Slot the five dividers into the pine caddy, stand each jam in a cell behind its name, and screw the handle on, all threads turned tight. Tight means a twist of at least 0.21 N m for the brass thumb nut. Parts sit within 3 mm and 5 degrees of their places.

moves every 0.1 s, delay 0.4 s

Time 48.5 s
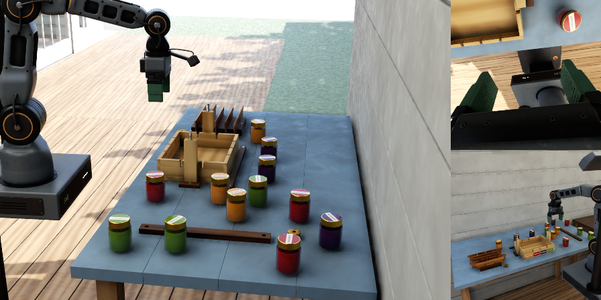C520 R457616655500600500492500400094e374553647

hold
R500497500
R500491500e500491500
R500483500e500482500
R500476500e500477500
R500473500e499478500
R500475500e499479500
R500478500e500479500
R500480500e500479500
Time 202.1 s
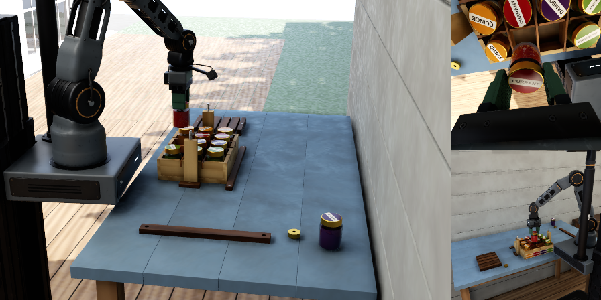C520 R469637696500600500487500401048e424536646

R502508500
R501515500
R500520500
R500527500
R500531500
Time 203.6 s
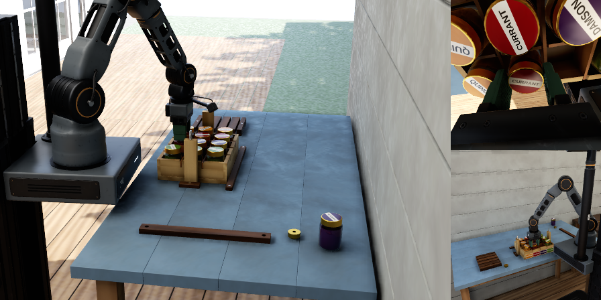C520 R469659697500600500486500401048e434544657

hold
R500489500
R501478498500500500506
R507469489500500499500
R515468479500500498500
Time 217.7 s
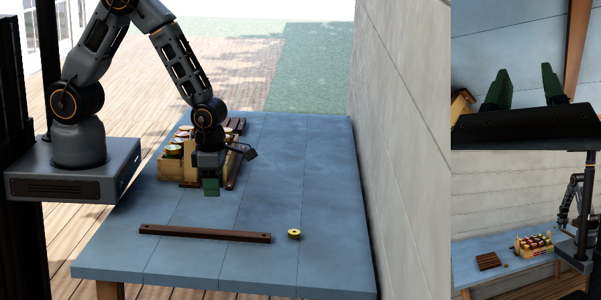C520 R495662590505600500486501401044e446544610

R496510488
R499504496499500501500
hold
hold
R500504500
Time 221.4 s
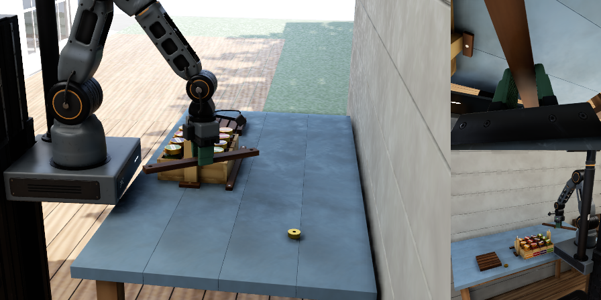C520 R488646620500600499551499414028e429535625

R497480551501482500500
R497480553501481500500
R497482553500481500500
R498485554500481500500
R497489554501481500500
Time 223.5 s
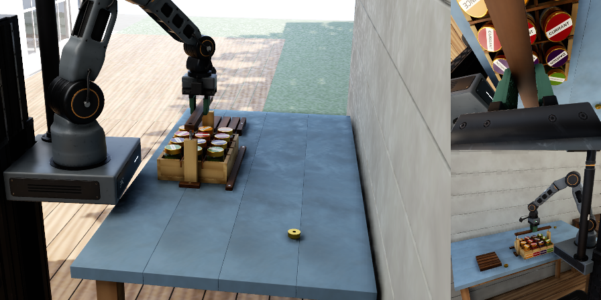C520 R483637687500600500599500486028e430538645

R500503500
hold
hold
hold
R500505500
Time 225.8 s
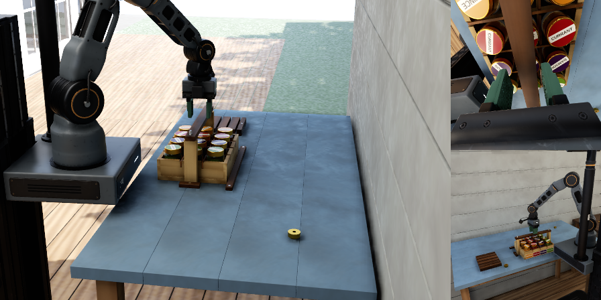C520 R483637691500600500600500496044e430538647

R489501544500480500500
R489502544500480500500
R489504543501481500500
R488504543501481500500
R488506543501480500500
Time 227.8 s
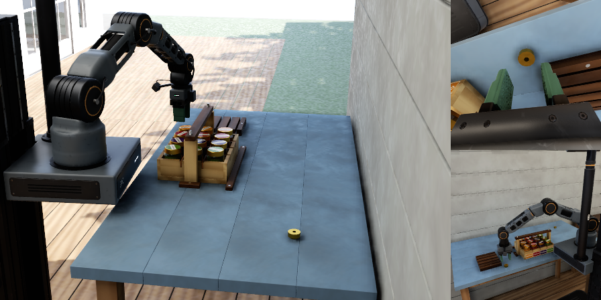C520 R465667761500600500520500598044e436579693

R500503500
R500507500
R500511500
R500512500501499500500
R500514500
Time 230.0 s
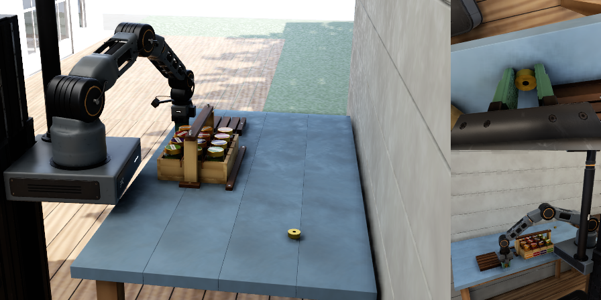C520 R465678761500600500515500599028e436584694

R506460460499497501500
R506466454499497501500
R507471450499497500500
R507476447499497500500
R507479446499497500500
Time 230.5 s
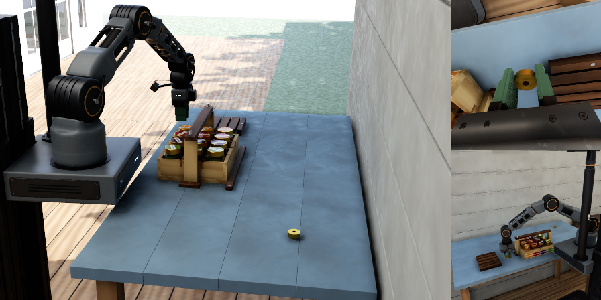C520 R466658752501600501512499599028e435564684

R507482445
R507484444500497500500
R508486444500497500500
R508486444499497500500
R508487444499497500500
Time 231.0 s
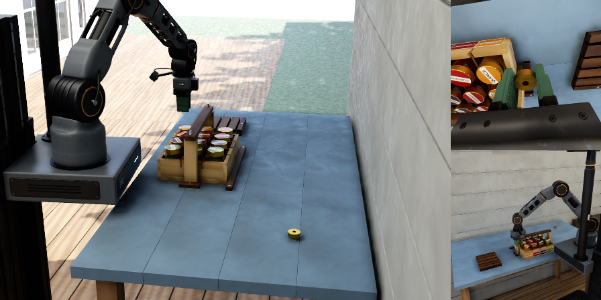C520 R469645726500600500506500600028e432546664

R507487443499497500500
R507488443499497500500
R508489443499497500500
R508491443
R508492443499498500500
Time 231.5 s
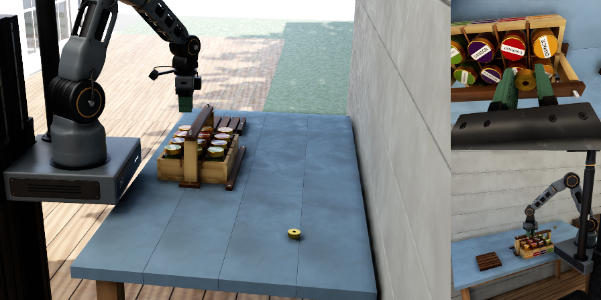C520 R473638697500600501501499600028e426537646

R507495443499497500500
R507500447499497500500
R506507459500498500500
R504512473499498500500
R502509487
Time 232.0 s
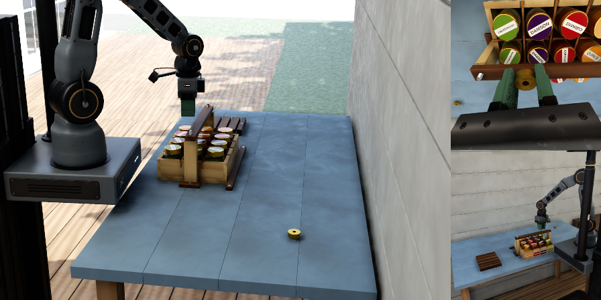C520 R476633667500600500497500600028e417533632

R501504495
R500500499500500500500
hold
hold
R501501500
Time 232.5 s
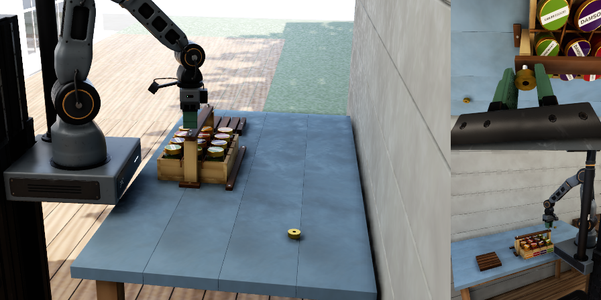C520 R478636652500600500494500600028e417533630

R501503500
R501505500
R501505500
R500505500
R500505500
hold
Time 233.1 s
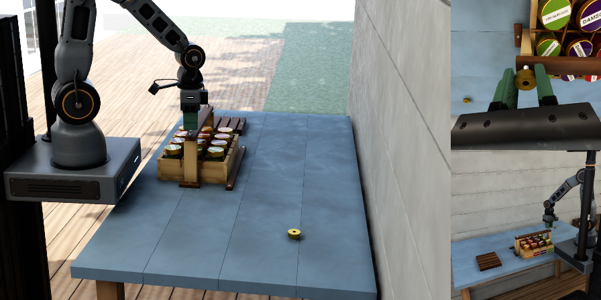C520 R478637652500600500494500600028e418533631

hold
hold
R500503499
R500505500500504500500
R500504500500523500500
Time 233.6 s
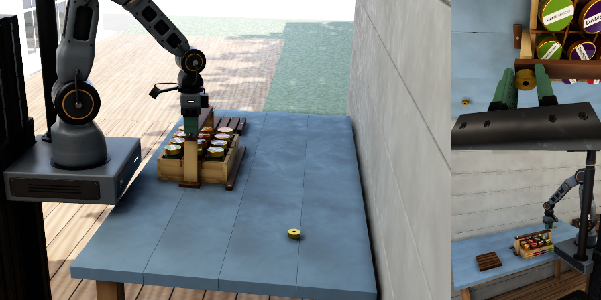C520 R479639652500600500494500600028e420533631

R500503500500544500500
R500503500500555500500
R500503500500558500500
R500503500500558500500
R500503500500558500500
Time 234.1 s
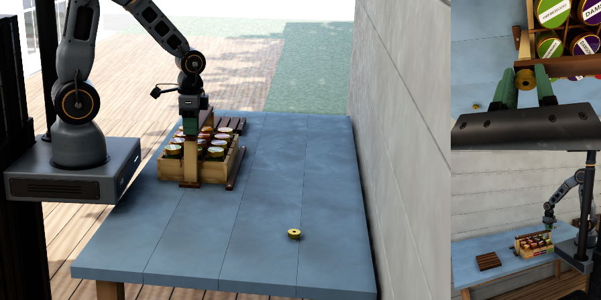C520 R479640652500600500524500597028e420533631

R500503500500558500500
R500503501500558500500
R500503501500558501500
R500503501500558501500
R501503501500558500500
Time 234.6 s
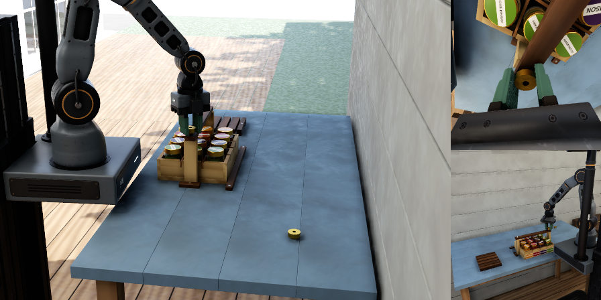C520 R478640652500600500596500529028e420533631

R501502501500558500500
R501502501500558500500
R501502501500559500500
R501502501500558500500
R501502501500558500500
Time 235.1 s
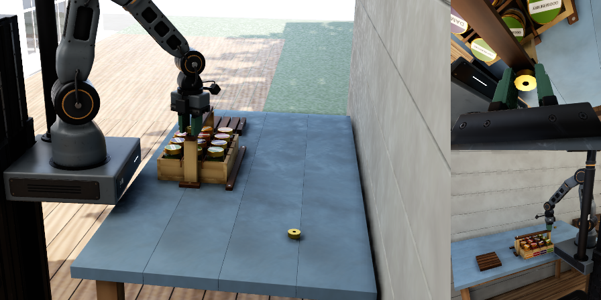C520 R478640652500600500575500433028e420533631

R501502501500558500500
R501502501500558500500
R501502500500558500500
R501502500500558500500
R501502500500558500500
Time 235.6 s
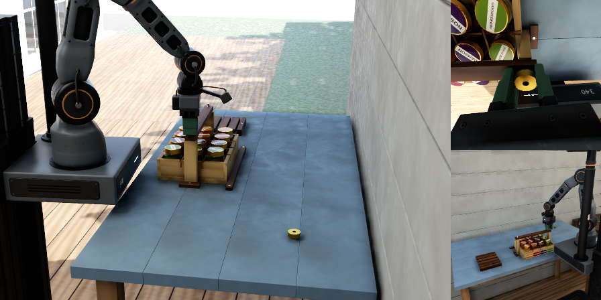C520 R478641652500600500481500402028e420533631

R501502500500558500500
R501502500500558500500
R501502500500559500500
R501502500500559500500
R501502500500558500500
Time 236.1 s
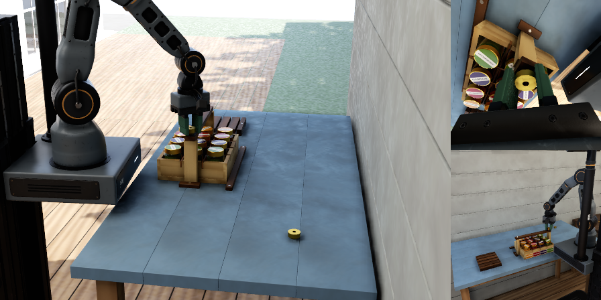C520 R478641652500600500406500466028e420533631

R501502500500558500500
R501503500500555500510
R501503500500536500509
R500503500500512500500
R500502500500481500500
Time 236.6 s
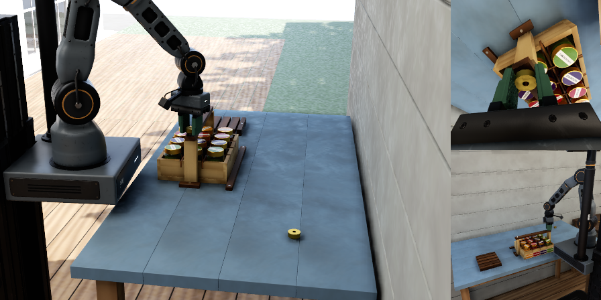C520 R479641652500600500423500563028e420533631

R500500500500457500500
R500499500500444500500
R500500500500442500500
R500500500500442500500
R500500500500442500500
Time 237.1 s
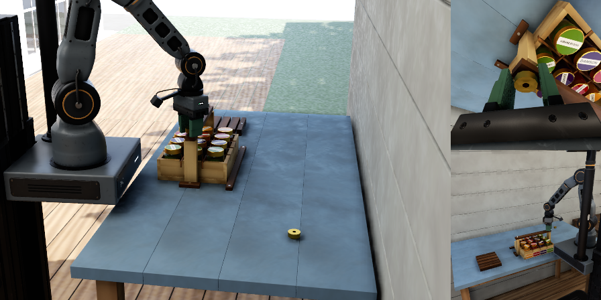C520 R479641652500600500424500565037e421533632

R501500500500442500500
R500500500500442500500
R500500500500442500500
R500500500500442500500
R500500500500442500500
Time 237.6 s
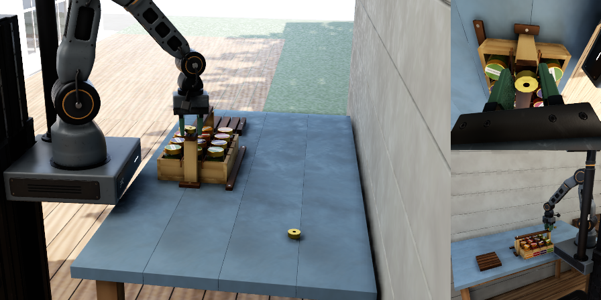C520 R479641652500600500406500466037e421533632

R500500500500442500500
R500500500500441500500
R500500500500442500500
R500500500500443500500
R500500500500442500500
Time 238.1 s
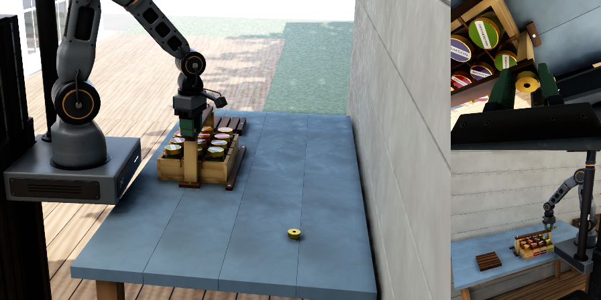C520 R479641652500600500482500402037e421533632

R500499500500442500500
R500499500500442500500
R500500499500442500500
R500500499500442500500
R500500500500442500500
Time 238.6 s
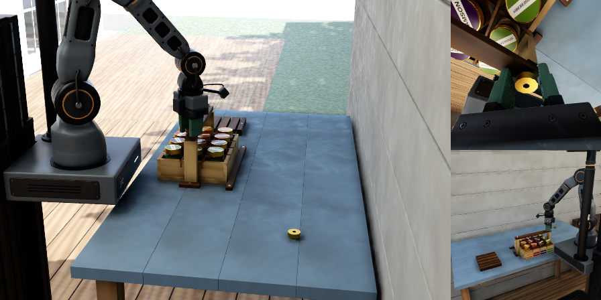C520 R479641652500600500576500435037e421533632

R500500500500442500500
R500500500500442500500
R500500500500442500500
R500500500500442500500
R500500500500442500500
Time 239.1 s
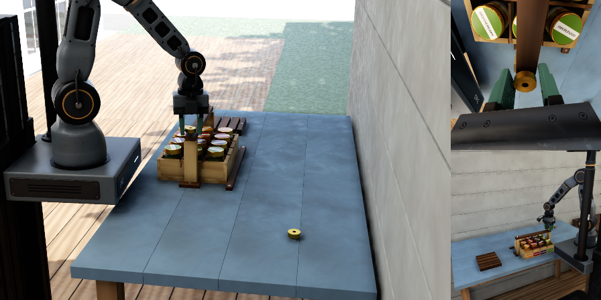C520 R479641652500600500595500533037e421533632

R500500500500443500500
R500500500500446500500
R500500500500465500500
R500500500500486500500
hold
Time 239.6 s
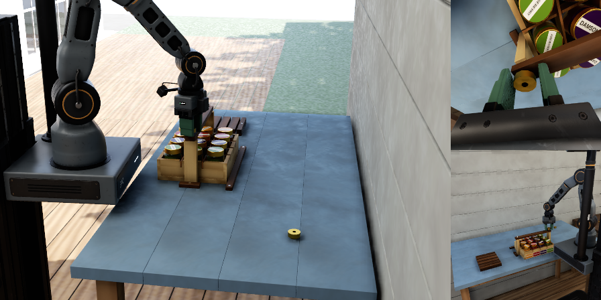C520 R479641652500600500520500598037e421533632

R500500500500500500486
hold
hold
hold
hold
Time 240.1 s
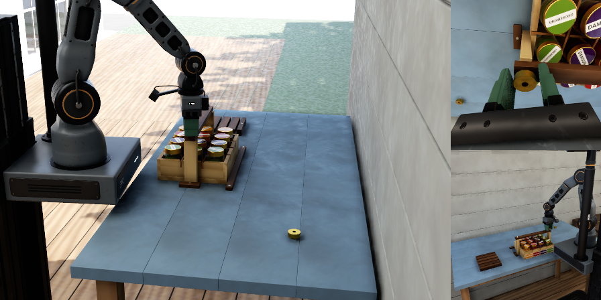C520 R479641652500600500488500599037e421533632

hold
R500500500501500500492
hold
hold
R500500500500523500500
R500500500500547500500
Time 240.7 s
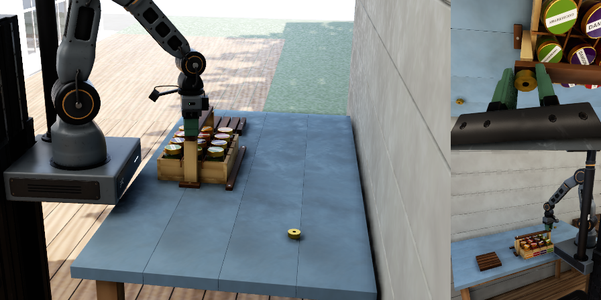C520 R479641652500600500488500599029e421533632

R500500501500558500500
R500500501500557500500
R500500501500557500500
R500500501500558500500
R500500501500558500500
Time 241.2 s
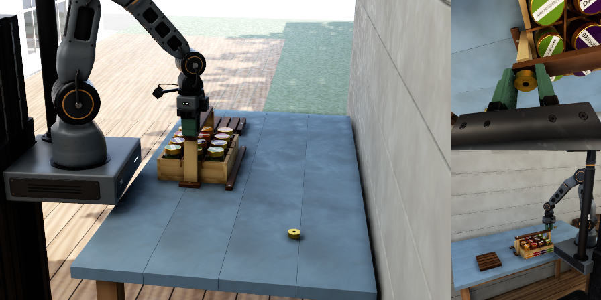C520 R479641652500600500540500592029e421533632

R500500501500558500500
R500500501500558500500
R501500501500558500500
R501500501500558500500
R501500501500558500500
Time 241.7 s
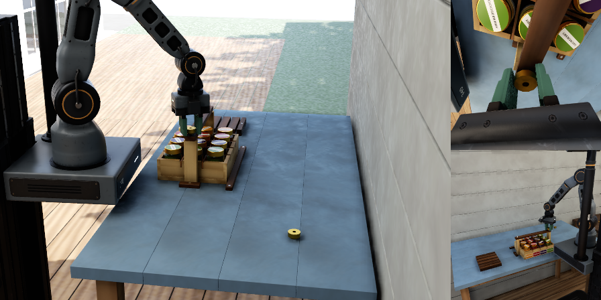C520 R478641652500600500599500512029e421533631

R501500501500558500500
R501500501500557500500
R501500501500557500500
R502500501500558500500
R502500501500559500500
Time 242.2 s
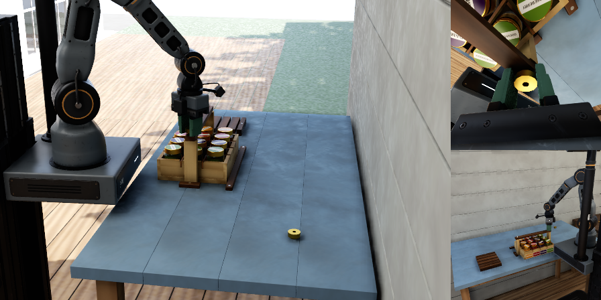C520 R478641652500600500560500420029e421533632

R502500501500558500500
R501500501500558500500
R501500500500558499500
R501500500500558499500
R501500500500558500500
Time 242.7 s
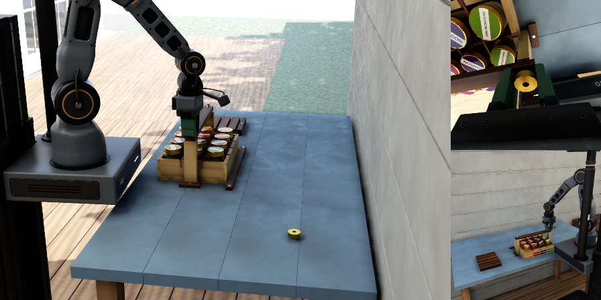C520 R478641652499600500462500408029e421533632

R501500500500558500500
R501500500500558500500
R501500500500557500500
R501500500500558500500
R501500500500558500500
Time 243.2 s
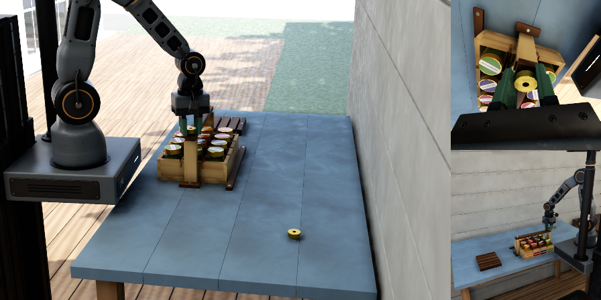C520 R478641652500600500401500487029e421533632

R501500500500554500510
R501500500500536500507
R500500500500512500500
R500500500500480500500
R500500500500456500500
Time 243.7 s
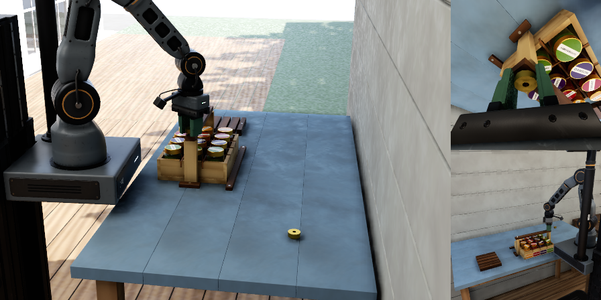C520 R479641652500600500437500577029e421533632

R500500500500445500500
R500500500500442500500
R500500500500441500500
R500500500500442500500
R500499500500442500500
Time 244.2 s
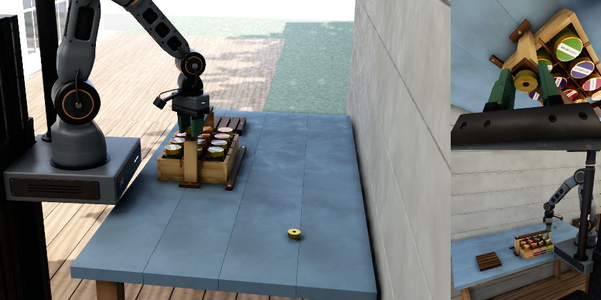C520 R479641652500600500413500549036e421533632

R500499500500442500500
R500500500500442500500
R500500500500442500500
R500500500500442500500
R500500500500442500500
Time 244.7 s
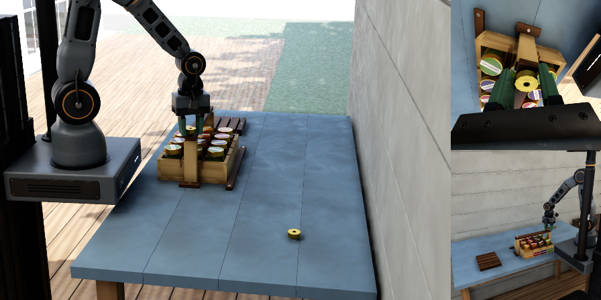C520 R479641652500600500414500449036e421533632

R500500500500442500500
R500500500500442500500
R500500500500442500500
R500500500500442500500
R500500500500442500500
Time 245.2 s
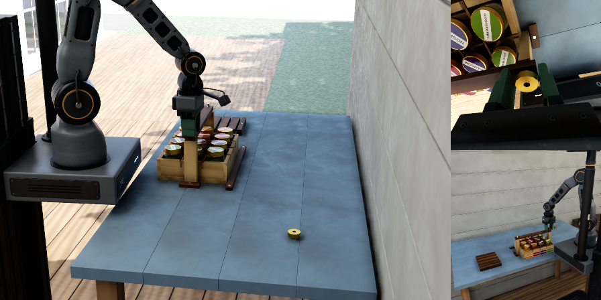C520 R479641652500600500501500400036e421533632

R500499500500442500500
R500499499500442500500
R500500500500441500500
R500500500500442500500
R500500500500442500500
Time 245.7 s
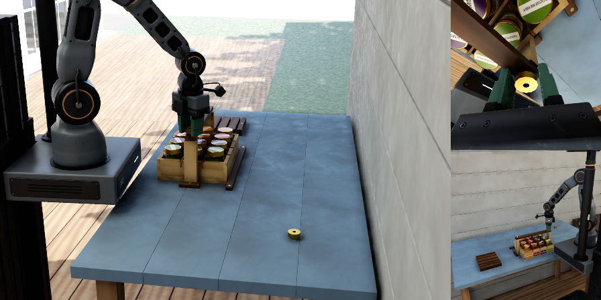C520 R479641652500600500587500451036e421533632

R500500500500442500500
R500500500500442500500
R500500500500442500500
R500500500500442500500
R500500500500442500500
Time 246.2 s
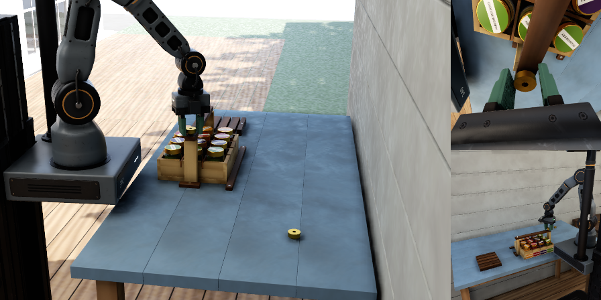C520 R479641652500600500586500551036e421533632

R500500500500446500500
R500500499500465500500
hold
R500499500501498500500
R500499500501500500486
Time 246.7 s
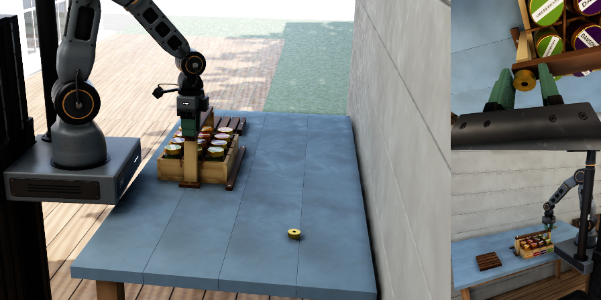C520 R479641652500600500501500600036e421533632

R500500500
hold
hold
hold
hold
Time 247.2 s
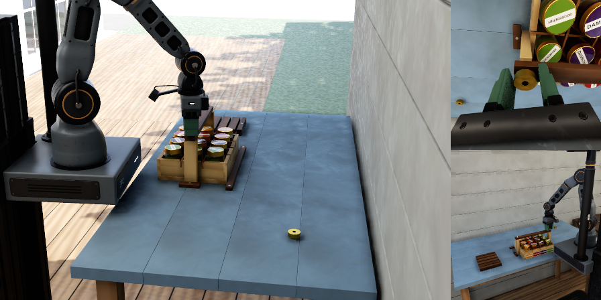C520 R479641652500600500489500599036e421533631

hold
R500500501500500500493
R500500500500500500504
hold
hold
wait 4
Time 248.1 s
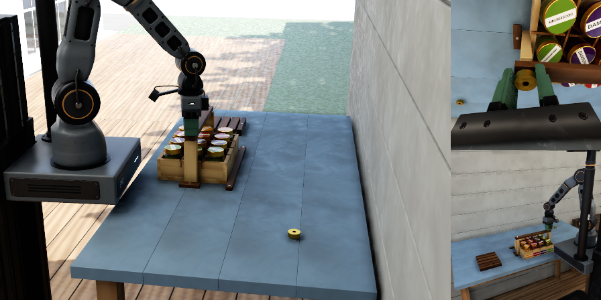C520 R479641652500600500489500599029e421533632

R500500501500523500500
R500500501500547500500
R500500501500557500500
R500500501500558500500
R500500501500558500500
R500500501500559501500
R500500501500559501500
R500500501500559500500
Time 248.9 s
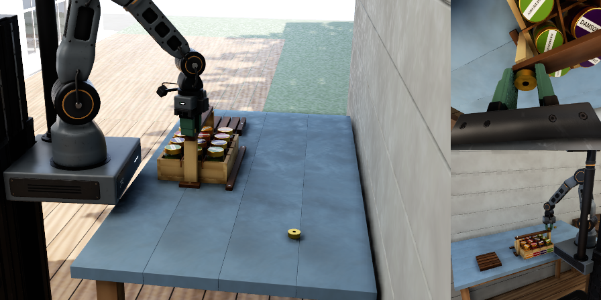C520 R479641652500600500558500582029e421533631

R501500501500559500500
R501500501500558500500
R501500501500558500500
R501500501500559500500
R501500501500559500500
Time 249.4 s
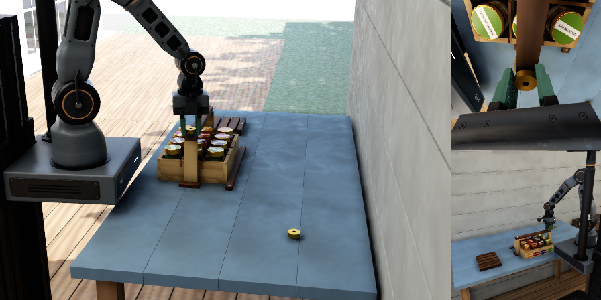C520 R478641652500600500600500491029e421533632

R501500501500559500500
R501500501500558500500
R501500501500558500500
R501500501500559500500
R501500501500559500500
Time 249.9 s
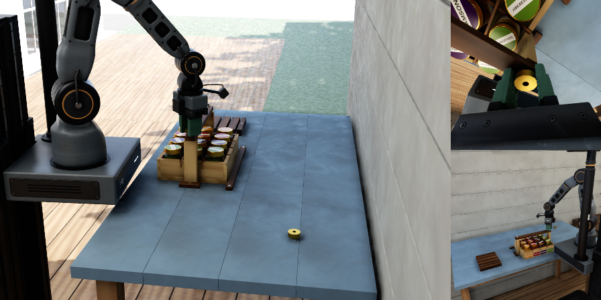C520 R478641652500600500542500409029e421533632

R501500501500558500500
R501500501500559500500
R501500500500559500500
R501500500500558500500
R501500500500558500500
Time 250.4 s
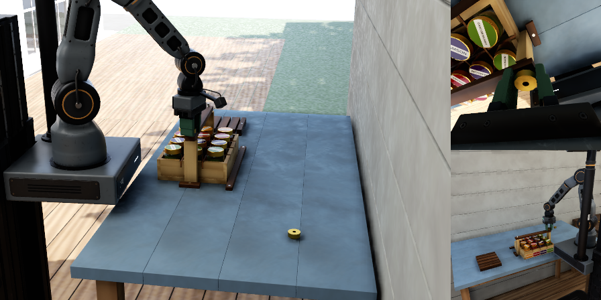C520 R478641652500600500444500417029e421533632

R501500500499559500500
R501500500500558500500
R501500500500557500500
R501500500500558500500
R501500500500555500510
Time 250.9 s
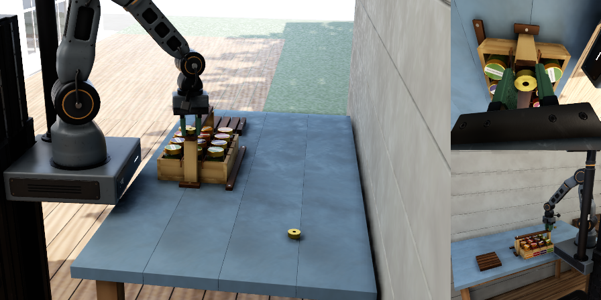C520 R478641652500600500400500508029e421533632

R501500500500536500508
R501500500500512500500
R500500500500481500500
R500500500500456500500
R499500500500444500500
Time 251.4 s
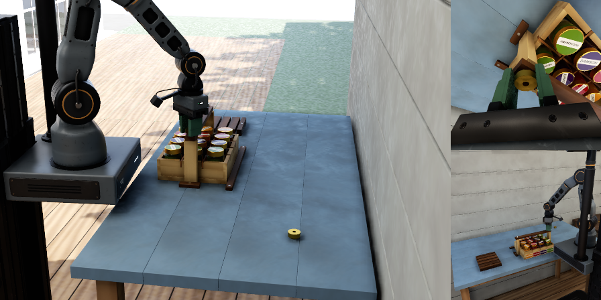C520 R479641652500600500445500584029e421533632

R500500500500442500500
R500500500500442500500
R500500500500442500500
R500500500500442500500
R500500500500442500500
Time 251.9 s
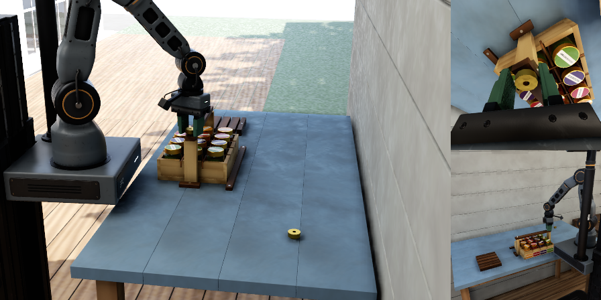C520 R479641652500600500404500529037e421533632

R500499500500442500500
R500500500500442500500
R500500500500442500500
R500500500500442501500
R500499500500442501500
